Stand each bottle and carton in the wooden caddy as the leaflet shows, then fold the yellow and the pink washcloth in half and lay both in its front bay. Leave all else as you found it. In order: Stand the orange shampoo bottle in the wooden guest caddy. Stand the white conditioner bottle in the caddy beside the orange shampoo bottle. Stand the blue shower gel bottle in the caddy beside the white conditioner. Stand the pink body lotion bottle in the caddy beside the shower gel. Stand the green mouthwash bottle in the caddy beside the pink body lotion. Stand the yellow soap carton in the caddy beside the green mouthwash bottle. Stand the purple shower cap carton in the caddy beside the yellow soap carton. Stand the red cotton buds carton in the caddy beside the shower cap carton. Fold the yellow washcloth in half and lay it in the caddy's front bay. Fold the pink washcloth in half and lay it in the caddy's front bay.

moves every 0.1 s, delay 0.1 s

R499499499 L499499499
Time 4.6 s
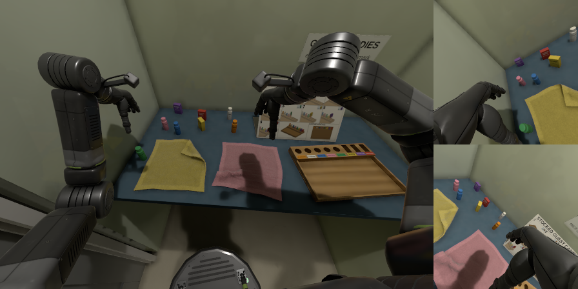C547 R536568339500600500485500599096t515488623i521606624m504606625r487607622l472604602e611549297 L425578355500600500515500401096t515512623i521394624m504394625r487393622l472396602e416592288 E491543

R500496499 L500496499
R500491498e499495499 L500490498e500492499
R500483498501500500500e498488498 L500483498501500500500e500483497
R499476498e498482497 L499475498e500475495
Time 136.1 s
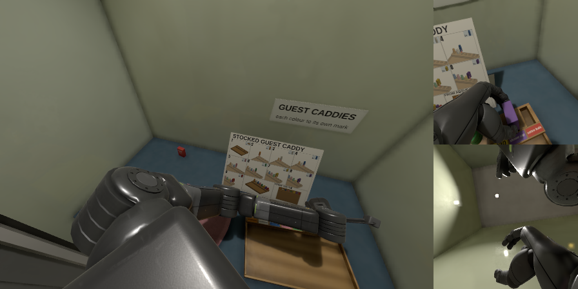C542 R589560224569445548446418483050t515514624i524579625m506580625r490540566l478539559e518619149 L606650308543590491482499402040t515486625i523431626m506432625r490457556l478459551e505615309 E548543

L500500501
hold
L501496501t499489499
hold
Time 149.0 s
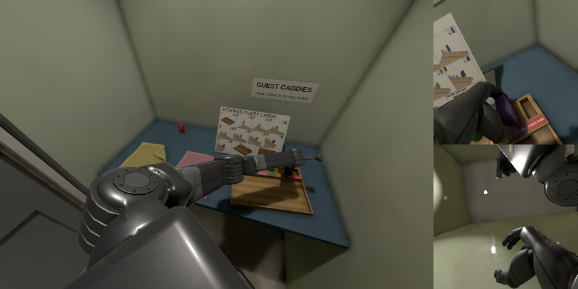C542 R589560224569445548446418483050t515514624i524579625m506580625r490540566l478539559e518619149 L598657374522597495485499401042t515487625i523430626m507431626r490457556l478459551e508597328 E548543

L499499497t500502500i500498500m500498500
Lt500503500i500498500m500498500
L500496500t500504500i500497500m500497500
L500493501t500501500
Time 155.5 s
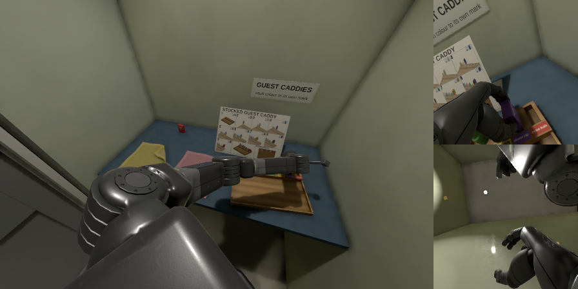C542 R589560224569445548446418483050t515514624i524579625m506580625r490540566l478539559e518619149 L598650374522596514487517402041t516482624i524425625m507426625r490457556l478458551e506599328 E548543

L499501499502500500500
L499501499
L499501499502500499500
L500500499
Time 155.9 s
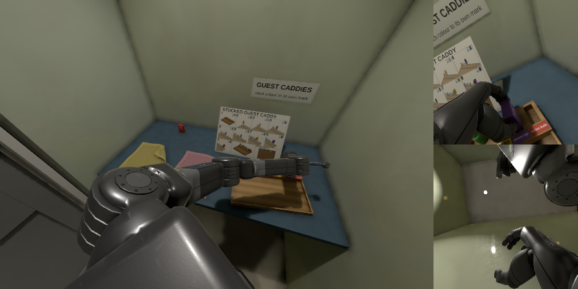C542 R589560224569445548446418483050t515514624i524579625m506580625r490540566l478539559e518619149 L598651374522596516487519403041t516482624i524425625m507426625r490457556l478458551e506600328 E548543

hold
hold
L500500500
L500500500501500500500
L500501499502500500500
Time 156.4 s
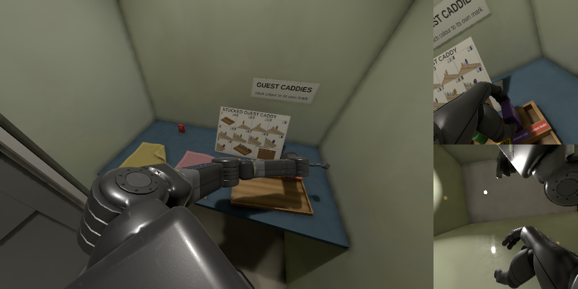C542 R589560224569445548446418483050t515514624i524579625m506580625r490540566l478539559e518619149 L598651374523596517487521403041t516482624i524425625m507426625r490457556l478458551e506600328 E548543

L500502499
L499502499502500500500
L499502499
L499502499502500500500
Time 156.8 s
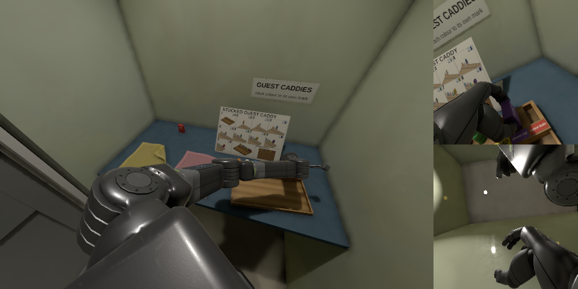C542 R589560224569445548446418483050t515514624i524579625m506580625r490540566l478539559e518619149 L598652373523595520487523404041t516482624i524425625m507426625r490457556l478458551e506601327 E548543

L500503500
L500504500
L500505500
L500506500
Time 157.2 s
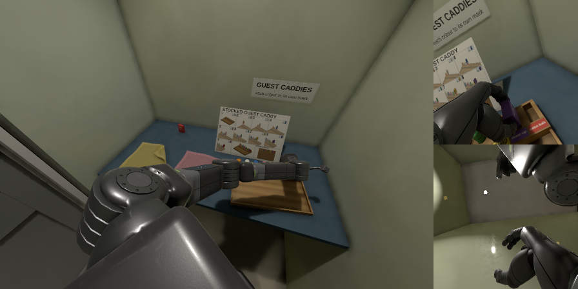C542 R589560224569445548446418483050t515514624i524579625m506580625r490540566l478539559e518619149 L598653373523595521487524404041t516482624i524425625m507426625r490457556l478458551e506601326 E548543

L500506500
L500505500
hold
hold
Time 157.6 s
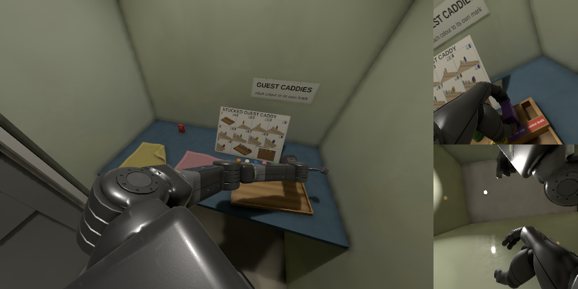C542 R589560224569445548446418483050t515514624i524579625m506580625r490540566l478539559e518619149 L598655373523595521487525404041t516482624i524425625m507426625r490457556l478458551e507602326 E548543

hold
Lt500489498
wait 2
L500499501
hold
Lt500492500i499505500m500504499
Lt500497500i500501500m500501500
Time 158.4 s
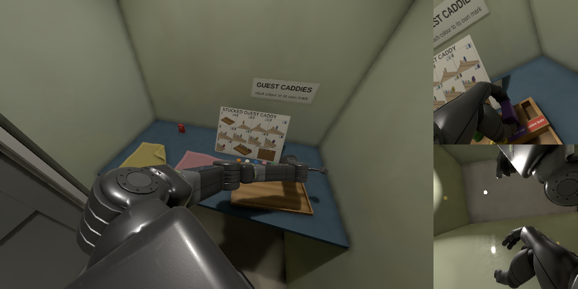C542 R589560224569445548446418483050t515514624i524579625m506580625r490540566l478539559e518619149 L598655373523595521488524404041t515482624i524425625m507426625r490457556l478458551e507602326 E548543

L499499500t500500499i500499500m500499500
L499499500t500501500i500498500m500498500
L499498500t500501500i500498500m500498500
L500498501t500502500i500498500m500498500
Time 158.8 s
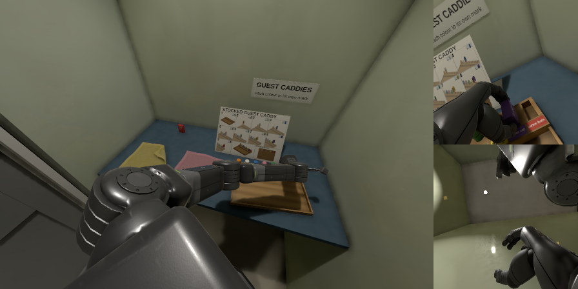C542 R589560224569445548446418483050t515514624i524579625m506580625r490540566l478539559e518619149 L598655373523595521488524404045t515484624i524424626m507424626r490457556l478458551e506602326 E548543

L500498501t500505500i500495500m500494500r500501502l500501501
L500498501t500509500i500491500m500490500
L500495500r500500505l500501504
L500485500r500501504l501501503
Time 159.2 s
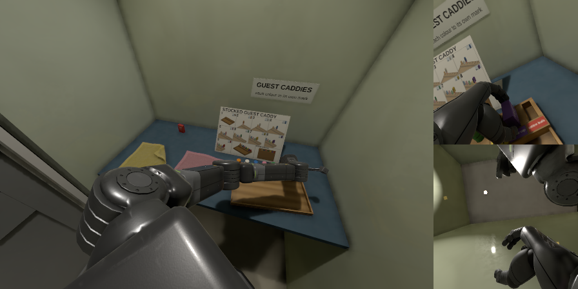C542 R589560224569445548446418483050t515514624i524579625m506580625r490540566l478539559e518619149 L598654373523595521487524404062t515491624i524415626m507414626r490458558l478460552e506601326 E548543

L499473501r500501507l501501506
L491459504499498499500i500499500
L481453508499495499500r500501503l501501504
L466462514499492498500r500500502l500500502
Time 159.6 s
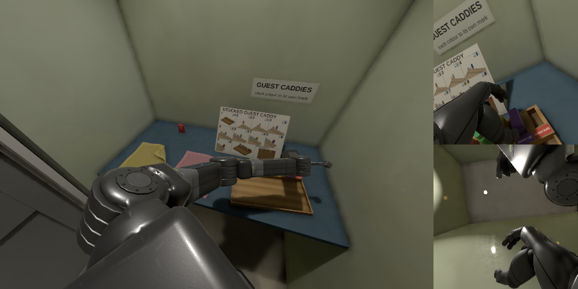C542 R589560224569445548446418483050t515514624i524579625m506580625r490540566l478539559e518619149 L596643374523595521489524404065t515493624i524414626m507413626r490459565l478461558e504600329 E548543

L454477519498489498500r500500501l500500501e465500520
L445492523498487497500e459503518
L442497524498486497500
L442500524498486497500
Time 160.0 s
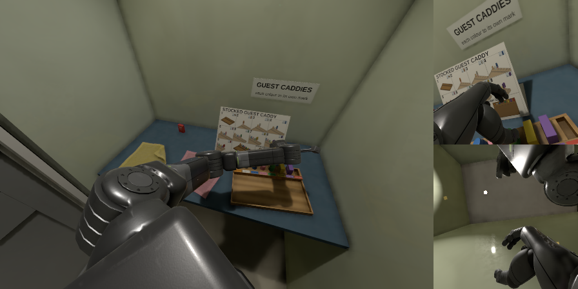C542 R589560224569445548446418483050t515514624i524579625m506580625r490540566l478539559e518619149 L576635382523594523506522403065t515493624i524413626m507413626r490460566l478461559e488601337 E548543

L444501524497486498500
L444501524497486498500
L444500524498486498500e461498508
L443500523498486498500e460496507
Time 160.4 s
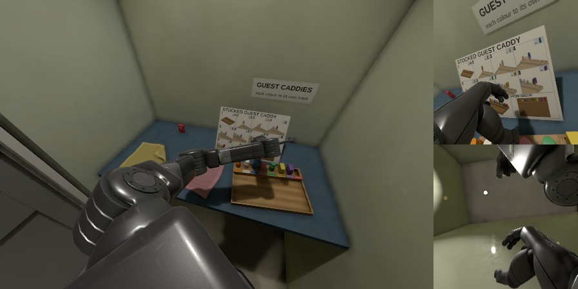C542 R589560224569445548446418483050t515514624i524579625m506580625r490540566l478539559e519619149 L555635391522594524525518405065t515493624i524413626m507413626r490460566l478461559e473602340 E548543

L444500523498486498500e461494506
L444500523498486497500
L444500524498486497500
L444500524498486498500
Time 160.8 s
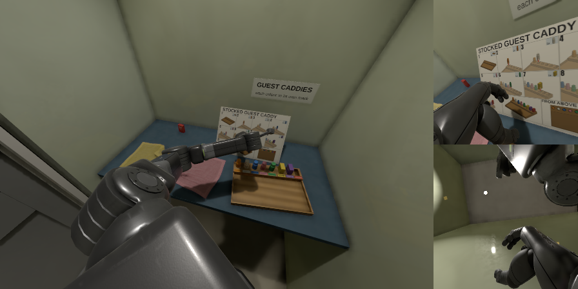C542 R589560224569445548446418483050t515514624i524579625m506580625r490540566l478539559e519619149 L533635400522594526542515411065t515493624i524413626m507413626r490460566l478461559e458600342 E548543

L444500524498486498500
L444500523498486498500e466487501
L444499523498486497500
L445499523498486497500
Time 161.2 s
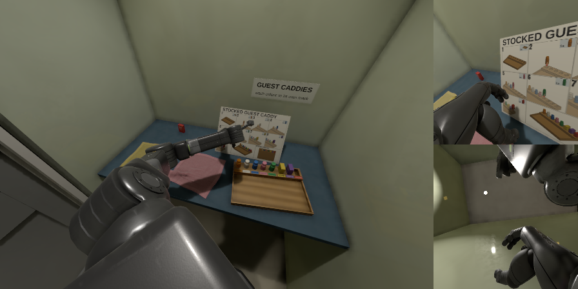C542 R589560224569445548446418483050t515514624i524579625m506580625r490540566l478539559e519619149 L514636408520594527556511418065t515493624i524413626m507413626r490460566l478461559e449597342 E548543

L445500523498486498500
L444500524498486498500
L445499523498487498500
L445499523498487497500e478483500
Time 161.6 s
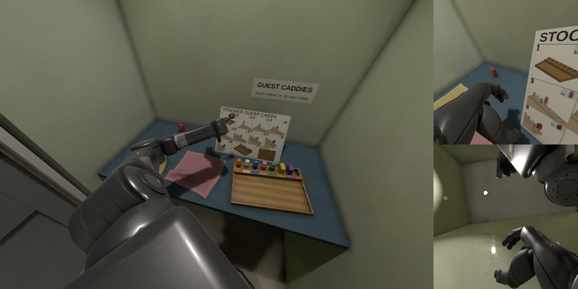C542 R589560224569445548446418483050t515514624i524579625m506580625r490540566l478539559e519619149 L490636418519594528572506431065t515493624i524413626m507413626r490460566l478461559e436591341 E548543

L445499523498486498500
L448499522498486498500
L453499520498488498500
L459499517498490498500
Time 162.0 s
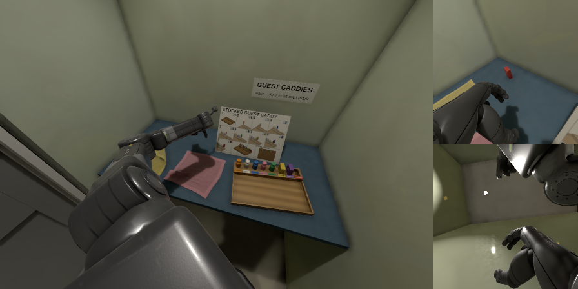C542 R589560223569445548446418483050t515514624i524579625m506580625r490540566l478539559e519619149 L472636426517594528582502443065t515493624i524413626m507413626r490460566l478461559e431586341 E548543

L466499514499492499500
L479500508499495499500
L492499504500497500500
hold
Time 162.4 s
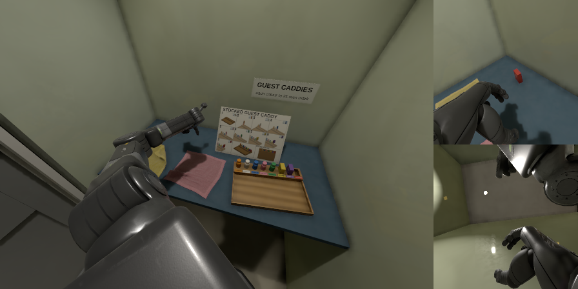C542 R589560223569445548446418483050t515514624i524579625m506580625r490540566l478539559e519619148 L461636430517595528587499451065t515493624i524413626m507413626r490460566l478461559e428584341 E548543

hold
hold
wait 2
L503499500
hold
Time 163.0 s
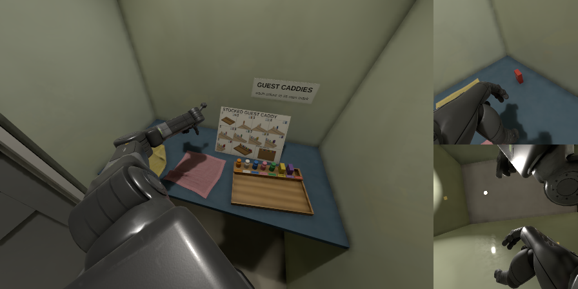C542 R589560223569445548446418483050t515514624i524579625m506580625r490540566l478539559e519619149 L461636431516595528587500451065t515493624i524413626m507413626r490460566l478461559e429584341 E548543

hold
hold
hold
B502506501
B505517501
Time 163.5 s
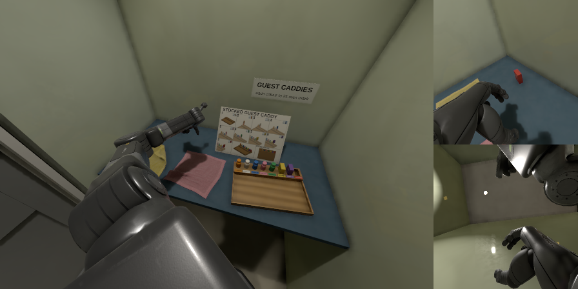C542 R589560223569445548446418483050t515514624i524579625m506580625r490540566l478539559e519619149 L461636431516595528587500451065t515493624i524413626m507413626r490460566l478461559e429584341 E548543

B508529502
B510540503
B513549504
B514554505
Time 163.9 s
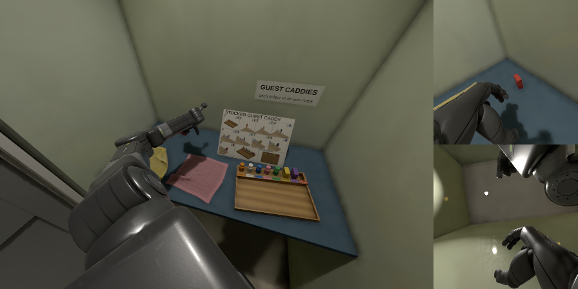C542 R589560224569445548446418483050t515514624i524579625m506580625r490540566l478539559e518619151 L460635432516594529587500451065t515493624i524413626m507413626r490460566l478461559e428585343 E548543

B515556505
B514554505
B514550504
B512544503
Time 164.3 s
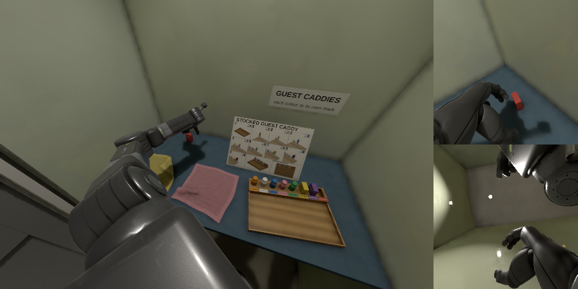C543 R589559223568445548446418483050t515514624i524579625m506580625r490540566l478539559e518619150 L461636430516595528587499451065t515493624i524413626m507413626r490460566l478461559e428584342 E548543

B509535503
B506524502
L502497497 B503512501
hold
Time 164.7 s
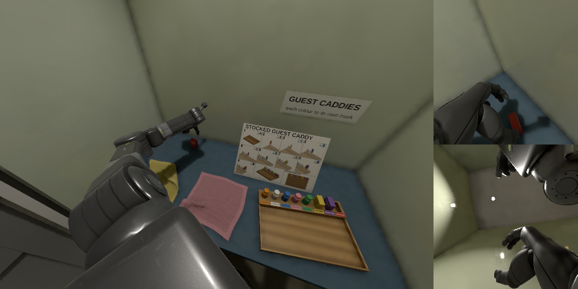C543 R590559223569445548446418483050t515514624i524579625m506580625r490540566l478539559e520619147 L462636430516595528587499451065t515493624i524413626m507413626r490460566l478461559e430584339 E548543

hold
hold
hold
hold
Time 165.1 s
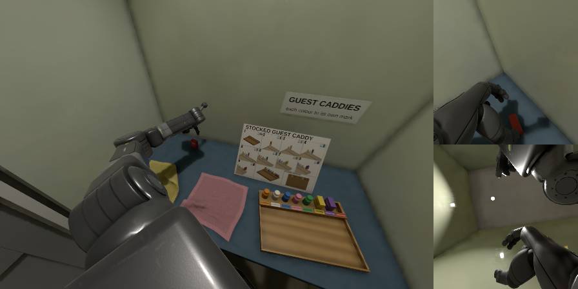C542 R590560223569445548446418483050t515514624i524579625m506580625r490540566l478539559e519619149 L461635430516594529587500451065t515493624i524413626m507413626r490460566l478461559e428584341 E548543

hold
hold
hold
L502504498t500501500i500499500m499499500
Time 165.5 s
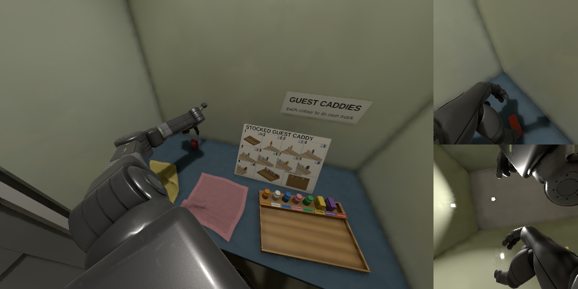C542 R589559223569445548446418483050t515514624i524579625m506580625r490540566l478539559e519619148 L461636430516595528587499451065t515493624i524413626m507413626r490460566l478461559e429584341 E548543

L503511497t500504500i500496500m499496500
L503516497
L502514498
L501509499500500501500
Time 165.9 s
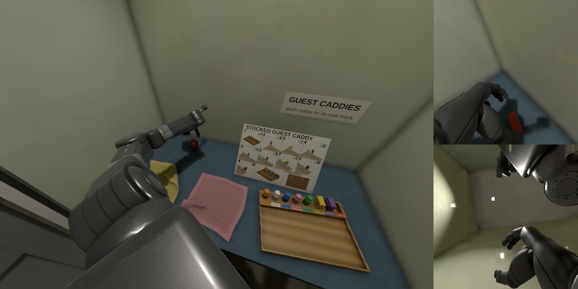C542 R589560223569445548446418483050t515514624i524579625m506580625r490540566l478539559e519619149 L462639430516595528587500451071t515496624i524410626m506410626r490460566l478461559e429586340 E548543

hold
hold
hold
L502508500t500494500i500504500m500505500
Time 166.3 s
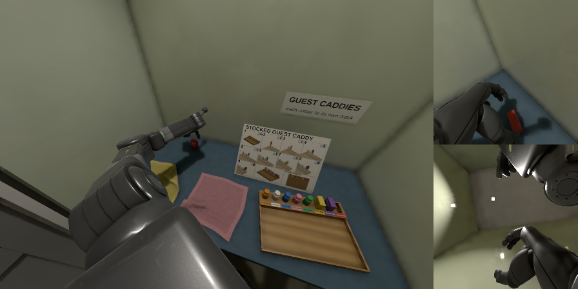C542 R589560223569445548446418483050t515514624i524579625m506580625r490540566l478539559e519619149 L461642429516595528587500451072t515497624i524410626m506409626r490460566l478461559e430587340 E548543

L502518500
L502526500t500494500i500504500m500505500
L501525500501500500500t500495500i500504500m500505500
L501523500t500495500i500504500m500505500
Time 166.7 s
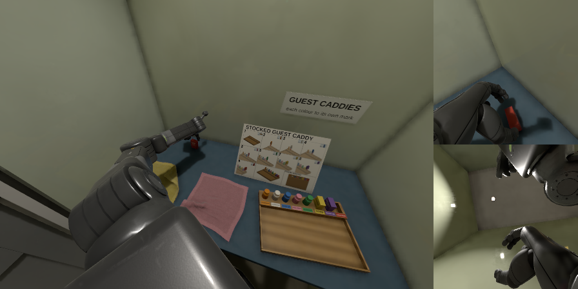C542 R589560223569445548446418483050t515514624i524579625m506580625r490540566l478539559e519619149 L462650430516595528587500451060t515490624i524415626m506416626r490460566l478461559e432591339 E548543

L501519500t500496500i500504500m500505500
L501512500t500496500i500504500m500505500
Lt500496500i500505500m500505500
Lt500496500i500505500m500505500
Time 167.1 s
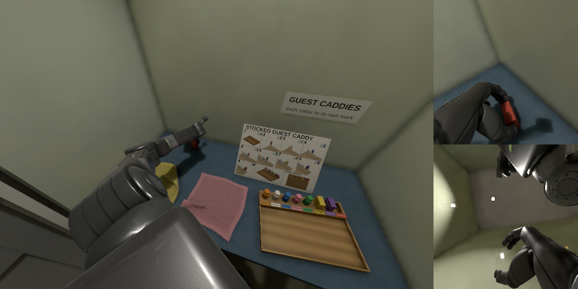C542 R589560223569445548446418483050t515514624i524579625m506580625r490540566l478539559e519619149 L462656430516594529587500451050t515485624i524419626m506421626r490460566l478461559e434593338 E548543

Lt500496500i500505500m500506500
Lt500496500i500506500m500506500
Lt500501500i500506500m501501500
Li500506500
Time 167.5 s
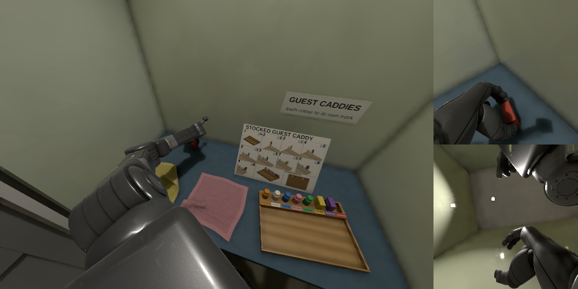C542 R589560223569445548446418483050t515514624i524579625m506580625r490540566l478539559e519619149 L462656430516594529587500451042t515484624i524426626m506426626r490460566l478461559e434593338 E548543

Lt500496500i500501500m500503499
Lt501489499i499502499m500505498r500500498l501500498
Lt501488499m500505499r500500497
Li499504499m500506499r500500497l501499497
